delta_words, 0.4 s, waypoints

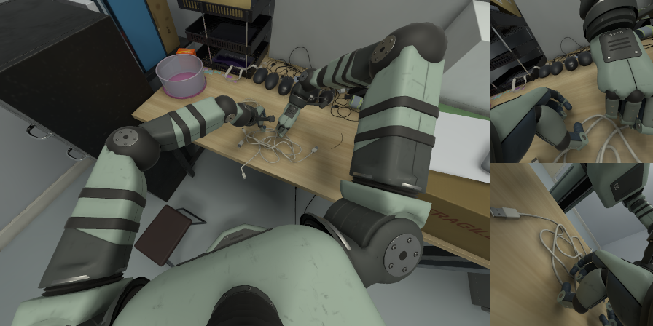R 154 519 416, -10 99 4, -56 -2 -83, 9, tips 14 24 91, 15 55 91, 5 36 62, -8 34 55. L 82 507 452, 45 89 0, -9 4 -100, 17, tips 14 -19 90, 14 -60 92, 6 -37 62, -8 -33 55. Camera 1282, 0 88 47, 100 0 0

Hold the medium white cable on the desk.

R right 2 down 14 away 5 tipaway 0 close 1t500500500i500500500m500500499r500500500 L right 0 close 1t500500500i500500500m500500500r500500499
